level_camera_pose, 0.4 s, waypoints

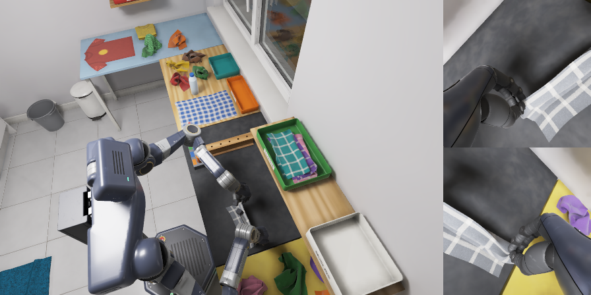R 86 1254 327, -23 97 -7, 91 24 34, 0, tips 16 45 122, 23 51 123, 6 55 124, -10 43 56, -22 42 51. L 26 1256 522, -23 97 -7, -95 -24 -21, 0, tips 17 -45 121, 23 -58 125, 5 -54 123, -10 -43 56, -22 -42 51. Base. Camera 1338, -5 82 57, 100 6 0
R522813332477597493591524534000t500500500i500500500m500500500r500500500l500500500 L506814380477597493405476479000t500500500i500500500m500500500r500500500l500500500 B500500500

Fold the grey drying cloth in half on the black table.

R528820334478597494591523534000t501512494i499496498m499492496 L513820382479598494405478479000t500488495i498510496m500506497l501500501
